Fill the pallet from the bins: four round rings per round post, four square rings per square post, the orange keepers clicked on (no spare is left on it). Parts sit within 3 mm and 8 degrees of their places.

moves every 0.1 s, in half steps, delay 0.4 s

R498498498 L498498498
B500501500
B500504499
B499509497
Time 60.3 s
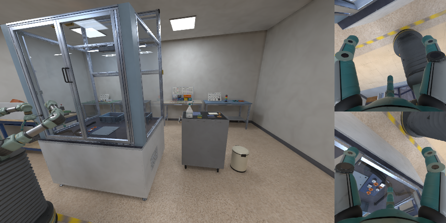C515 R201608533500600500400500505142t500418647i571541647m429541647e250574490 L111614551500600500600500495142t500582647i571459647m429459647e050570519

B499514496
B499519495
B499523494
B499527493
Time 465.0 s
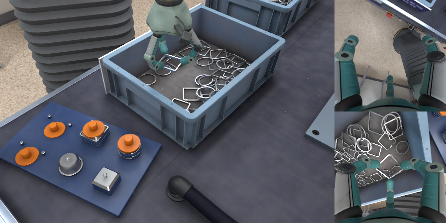C547 R499601385500600500402500518050t500466638i528516634m471516635e455487389 L524542564500600500522500402142t500582647i571459647m429459647e476497614

R441500393
R443510393497500499500
R444520395
R445528398497500499500
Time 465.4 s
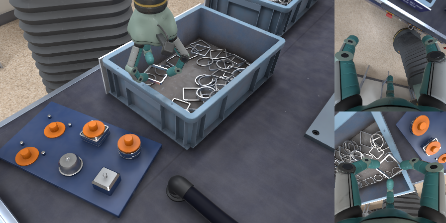C547 R490598367501600500402501518050t500466638i528516634m471516635e443488385 L523542563500600500522500402142t500582647i571459647m429459647e476497614

R445532398
R446538400497500499500
R447546404
R450554414497500499500
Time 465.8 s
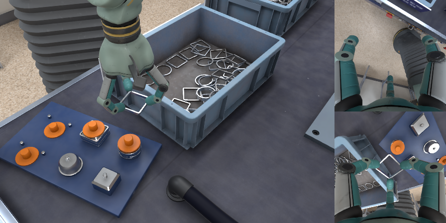C547 R478602345502600499402502518050t500466638i528516634m471516635e435496380 L524542564500600500522500402142t500582647i571459647m429459647e476497614

R466556440
R481552469
R492534490497498499500
hold
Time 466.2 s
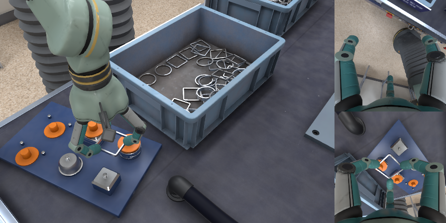C547 R469612327503600499402503518050t500466638i528516634m471516635e433509374 L524542563500600500522500402142t500582647i571459647m429459647e476497614

Rt500519490i480490490m522487488
hold
hold
hold
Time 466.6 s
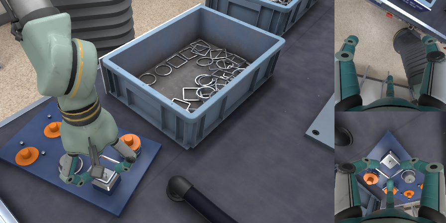C547 R468618324504600498402504517050t500466638i528516634m471516635e434516372 L524542563500600500522500402142t500582647i571459647m429459647e476497614

hold
hold
hold
R498510501503500501500
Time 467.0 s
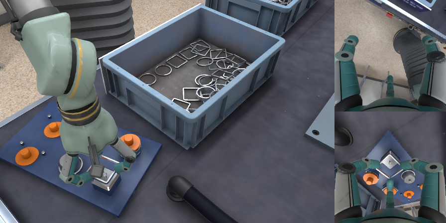C547 R468618325504600498402504517050t500467637i527516635m470517635e434515372 L524542564500600500522500402142t500582647i571459647m429459647e476497614

R498524501505500502500
R498530501
R498526501
R498520501
R499516503
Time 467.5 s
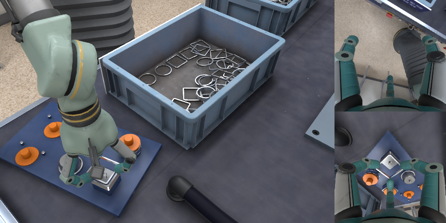C547 R468620324503600499402503517050t500467637i527516635m470517635e435518371 L524542564500600500522500402142t500582647i571459647m429459647e476497614

R497516503
R497520503
R499522503
R498520501t500513494i485491493m518489491
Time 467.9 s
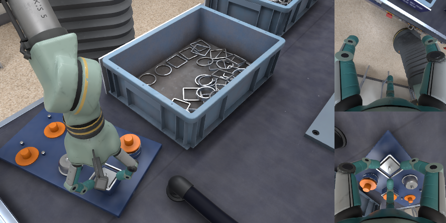C547 R468625324502600500402502517050t500467637i527516635m470517635e437521371 L524542563500600500522500402142t500582647i571459647m429459647e476497614

R498512501t500505498i495497498m506496498
R496506501t500499501i500500501m499500501
Rt500497503i502501503m498501503
Rt500496504i503502505m497502505
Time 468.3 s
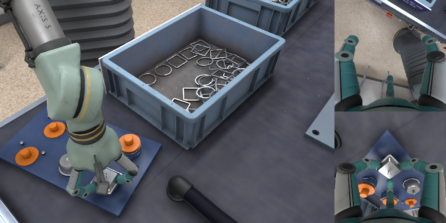C547 R468629324502600500402502517050t500467637i527516635m470517635e438524370 L524542564500600500522500402142t500582647i571459647m429459647e476497614

Rt500496504i504503505m496502505
Ri504502504m497502503
Ri503501502
Rt500499500
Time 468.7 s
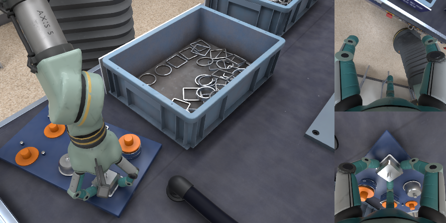C547 R468630324503600500402502517056t500463641i530518639m468518639e439525370 L524542564500600500522500402142t500582647i571459647m429459647e476497614

Rt500499499i503501501
hold
Rt500499500i503501501
R499494503
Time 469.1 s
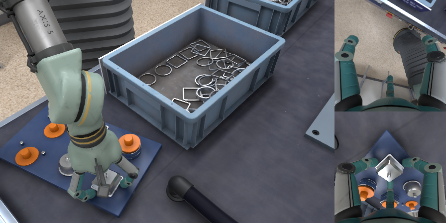C547 R468630324502600500402502517061t500462642i532519641m466519641e439525370 L524542564500600500522500402142t500582647i571459647m429459647e476497614

R499476503i503501501
R499450503
R501418504501500502500i500500499
R507396513499500503500t500502498i497498496m503499497
R526398538497498503500t500504498i496498499m504498499
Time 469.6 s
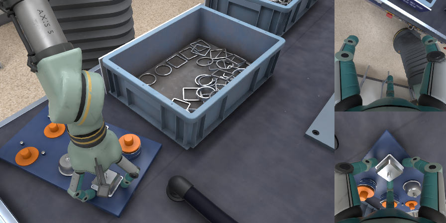C547 R468630325502600500401502517063t500461642i534520642m466519641e438524370 L524542564500600500522500402142t500582647i571459647m429459647e476497614

R545414561494494502500t500510496i489494497m511494496
R561432578494490502500t500502498i499499500m501499500e511432526
R566440585494490502500t500504499i492496496m507496497e520438527
R569448588492490503500t500495501i504502499m495503500e528446526
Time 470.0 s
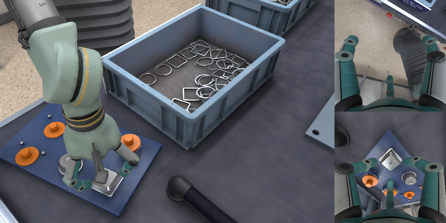C547 R470613327501600499401501517059t500462641i533519640m468518640e435512373 L524542563500600500522500402142t500582647i571459647m429459647e476497614

R570454590492490503500t500499500i500500499m500500499e537450527
R573464593494490502500t500497499i505503500m495503500
R573474593494490502500
R574486595494490502500
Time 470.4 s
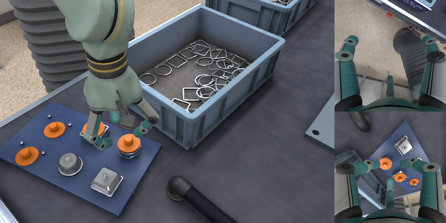C547 R482601342499600494401500511047t500467639i526515637m474515638e438498379 L524542564500600500522500402142t500582647i571459647m429459647e476497614

R574496595492490503500
R574504597492490503500
R572512597494490502500
R572518596494492502500
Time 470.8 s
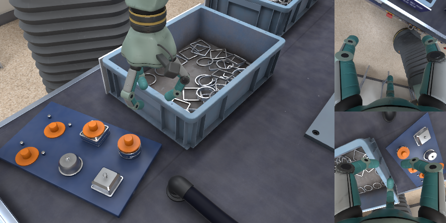C547 R495597356498600490400498505055t500464638i531518638m469518638e447491384 L524542564500600500522500402142t500582647i571459647m429459647e476497614

R571524594494492502500
R573528593494490500500
R573530593494490500500
R572530591494490500500
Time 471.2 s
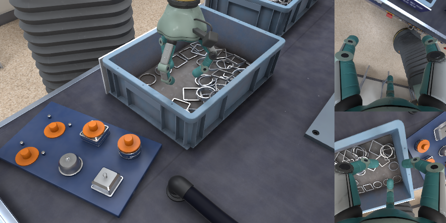C547 R509598374496599485400496498056t500464638i531518638m469518638e462491388 L524542564500600500522500402142t500582647i571459647m429459647e476497614

R570530592492490503500
R570534592492490503500
R567538587494490502500
R550544563496492499500e568548544
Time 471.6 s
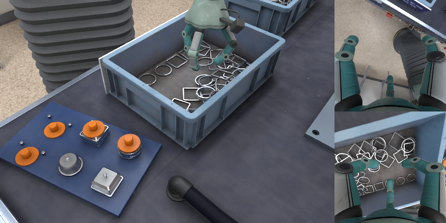C547 R525605393496598480400494492056t500464638i531518638m469518638e481494396 L524542564500600500522500402142t500582647i571459647m429459647e476497614

R530542536
R510528511
hold
R498498501
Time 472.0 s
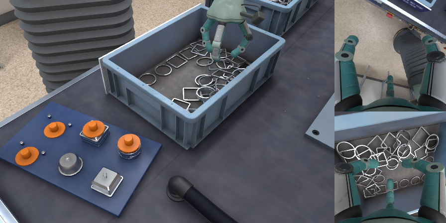C547 R537611407495597475401491487056t500464638i531518638m469518638e498500408 L524542564500600500522500402142t500582647i571459647m429459647e476497614

hold
hold
hold
hold
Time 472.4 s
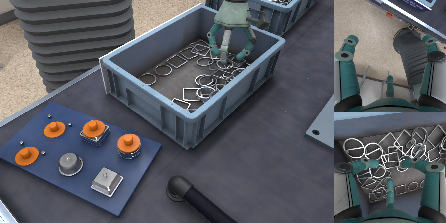C547 R540616410496597475401492486056t500464638i531518638m469518638e500504409 L524542563500600500522500402142t500582647i571459647m429459647e476497614

hold
hold
hold
R483500517502494495500t500504496i497498495m504498495
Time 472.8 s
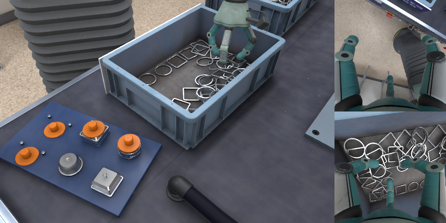C547 R540616410496597475401492486056t500464638i531518638m469518638e500504409 L524542564500600500522500402142t500582647i571459647m429459647e476497614

R466504537507488489500t500504497i497498499m503498499
R445510560513482483500t500508496i490494497m510494497
R435512574516478479500t500501498i499499498m501499498
R436510571517478481500t500503500i494497497m506497497
R448508557514482485500t500496501i503502498m497502498
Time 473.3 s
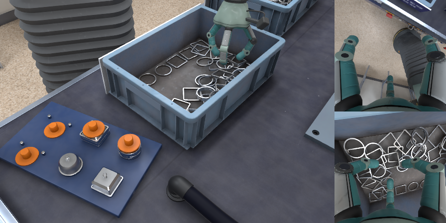C547 R538617411498597476402494484052t500466636i529517635m471517635e499503408 L524542564500600500522500402142t500582647i571459647m429459647e476497614

R471504531507490491500t500498500
R486502515t500498499
Rt500500498
hold
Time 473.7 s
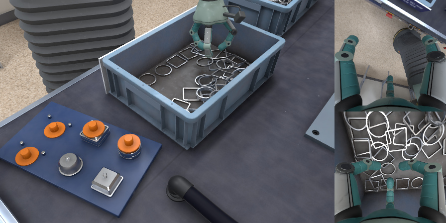C547 R527619425514598486405509470041t500470634i524514633m476514633e495502404 L523542564500600500522500402142t500582647i571459647m429459647e476497614

R498496501
hold
hold
hold
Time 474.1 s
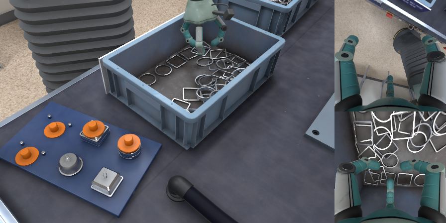C547 R526620427515598488406511468048t500468633i527516632m473516633e494503403 L524542563500600500522500402142t500582647i571459647m429459647e476497613

hold
R500516500
R503534497
R504544494
R504538494
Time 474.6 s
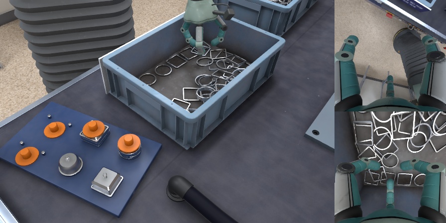C547 R526620427515598488406511468048t500468632i527516632m473516633e494503403 L524542564500600500522500402142t500582647i571459647m429459647e476497614

R503530497
R500522500
R500514500
R498508501
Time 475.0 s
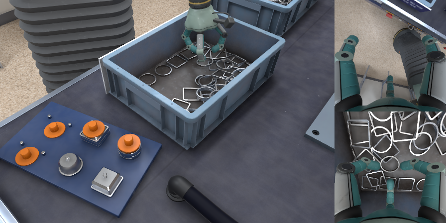C547 R527627426515598488406510468048t500468632i527516632m473516633e497509402 L524542564500600500522500402142t500582647i571459647m429459647e476497614

R498504501
R498502501t500504500i497498500m503498500
Ri496498500m503498501
Rt500504500i496498500m503498501
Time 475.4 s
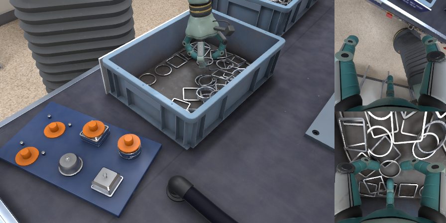C547 R528631426515598488406511468048t500468632i527516632m473516632e499513402 L524542564500600500522500402142t500582647i571459647m429459647e476497614

Rt500500499i497498499m502498500
Rt500506497i489493494m510494495
Rt500512494i482489488m517490489
Rt500514493i479489486m519489487
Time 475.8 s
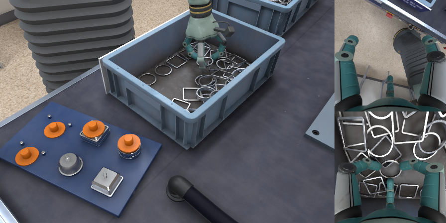C547 R528631426515598488406511468044t500470633i526515633m475515632e499513402 L524542564500600500522500402142t500582647i571459647m429459647e476497614

R497498499m519489488
R498496501i480489487
R498494501
R496492501
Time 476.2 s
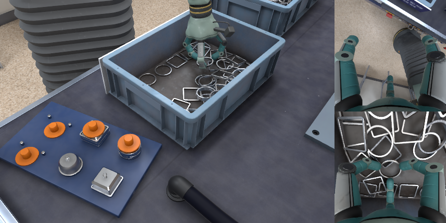C547 R528631426515598488406511468044t500470633i526515633m475514632e499513402 L524542564500600500522500402142t500582647i571459647m429459647e476497613

R494488502
R494480502
R491462499
R483446489e475454496
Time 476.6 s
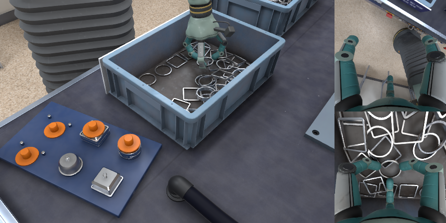C547 R528631426515598488406511468044t500470633i526515633m474514632e498513402 L524542563500600500522500402142t500582647i571459647m429459647e476497613

R465434468503500503500e452440483
R449434446507500508500
R437440429508500510500
R432448422508500510500
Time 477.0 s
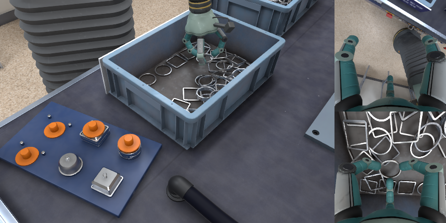C547 R526624424515598488406511468044t500470633i526515633m474514632e495508401 L524542564500600500522500402142t500582647i571459647m429459647e476497614

R432450420507500513500
R432452420507500513500
R434450420507500513500i481488487m521491487
R432454422506500511500
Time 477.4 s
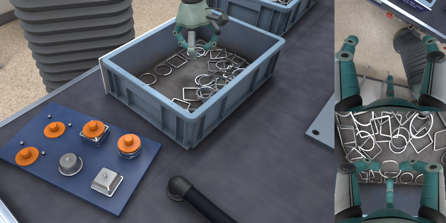C547 R514613411510599494405507468044t500470633i525515633m474514632e480496394 L523542563500600500522500402142t500582647i571459647m429459647e476497614

R443460435505500509500
R456470452505500507500
R476482473
hold
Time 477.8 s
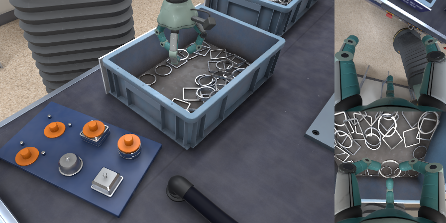C547 R504606398503600498405502469044t500470633i526515633m474514632e463488390 L524542564500600500522500402142t500582647i571459647m429459647e476497614

hold
hold
R497496503
hold
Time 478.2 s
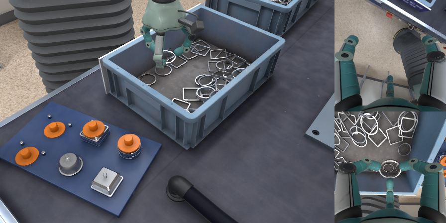C547 R498602391501600500405501469044t500470633i526515633m474514632e455487388 L523542563500600500522500402142t500582647i571459647m429459647e476497614

hold
hold
hold
R484486484
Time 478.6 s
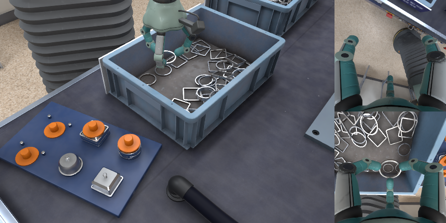C547 R498602392500600500405500469044t500470633i526515633m474514632e455487388 L524542564500600500522500402142t500582647i571459647m429459647e476497614

R467474465
R442466438500500500500
R425468420
R415478409
R414488405
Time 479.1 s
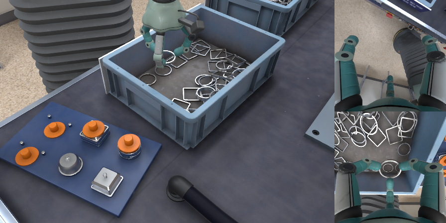C547 R497601390500600500405500469044t500470633i526515633m474514632e451486388 L524542564500600500522500402142t500582647i571459647m429459647e476497614

R412502406
R414512405
R414524405
R416532407
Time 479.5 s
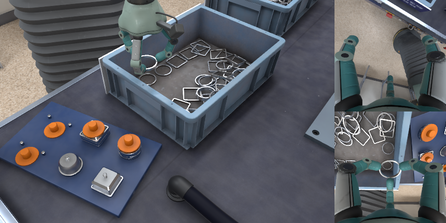C547 R483597375500600500405501469044t500470633i526515633m474514632e436485387 L523542564500600500522500402142t500582647i571459647m429459647e476497614

R417538408
R418542412i481487487
R421550413
R428558422496500501500
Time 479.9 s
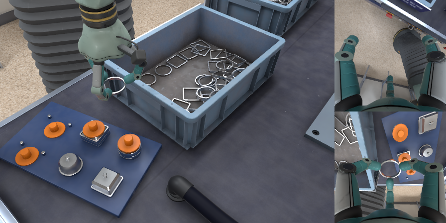C547 R467600357500600501405501469044t500470633i526515633m474514632e425491383 L524542564500600500522500402142t500582647i571459647m429459647e476497614

R447562445
R470558468
R488536489
R495514498
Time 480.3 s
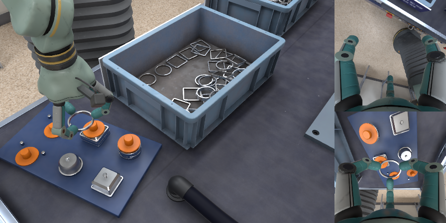C547 R452609340500600501405501469044t500469633i526515633m474514632e419503378 L524542564500600500522500402142t500582647i571459647m429459647e476497614

hold
hold
hold
hold
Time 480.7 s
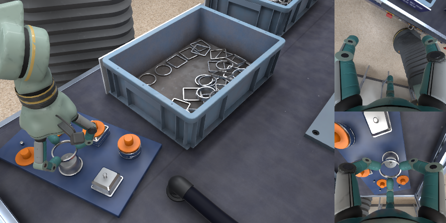C547 R447619334500600500405500469044t500469633i526514633m475514632e419509375 L524542563500600500522500402142t500582647i571459647m429459647e476497614

hold
hold
R496510501
R496522501
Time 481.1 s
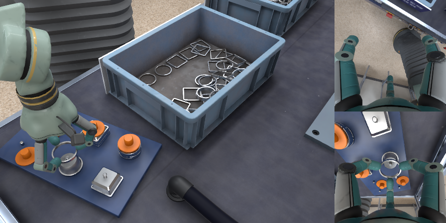C547 R447619334500600499405499469044t500469633i526514633m475514632e419509375 L524542564500600500522500402142t500582647i571459647m429459647e476497614

R496528501499498498500
R498526501
R498520501
R499516503500500500500
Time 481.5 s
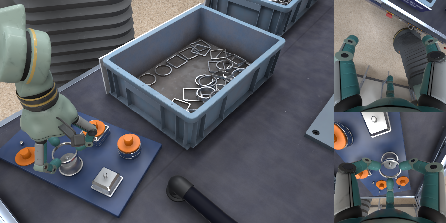C547 R447621334500600499405499469044t500469633i526514633m475514632e419511375 L524542564500600500522500402142t500582647i571459647m429459647e476497614

R497514503
R497514503
R496514501
R498512501t500511495i485490491m516493491
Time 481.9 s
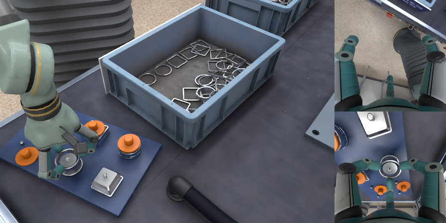C547 R447626334500600499405500468044t500469633i526514633m475514632e420514373 L524542563500600500522500402142t500582647i571459647m429459647e476497614

R498508501t500504499i494497498m506497498
R498504501t500499500i501500500m499500500
Rt500498502i502501500m498501500
Rt500496504i503502501m497502501
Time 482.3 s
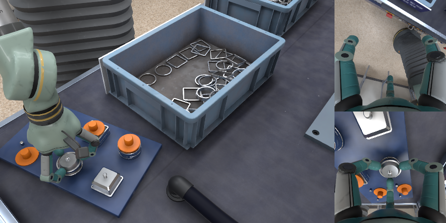C547 R447629334500600499405500468044t500469633i526514633m475514632e421516373 L524542564500600500522500402142t500582647i571459647m429459647e476497614

Rt500494507i506504506m493504507
Rt500497503
Rt500498502m496503505
Rt500498500
